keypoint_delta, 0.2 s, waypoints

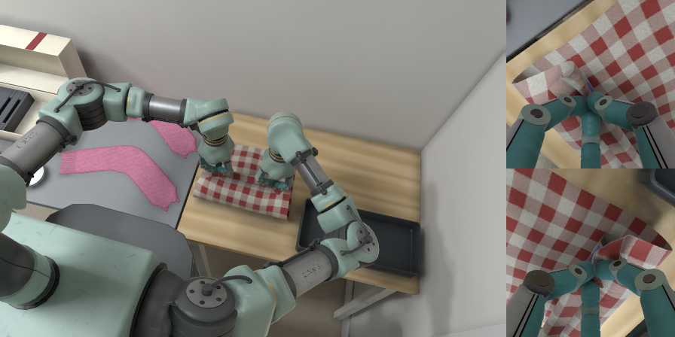R 98 918 469, 0 100 0, -25 0 -97, 3, tips 0 -4 146, 8 8 146, -12 6 141. L -63 918 510, 0 100 0, 25 0 97, 0, tips 0 4 147, 3 -8 145, -8 -4 141. Base. Camera 1010, 3 87 48, 100 -4 0

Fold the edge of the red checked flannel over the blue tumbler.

R500495499498500496500500505t500513492i484487489m506497497 L500493499501501505499501496t500487492i487513490m505503497 B500500500
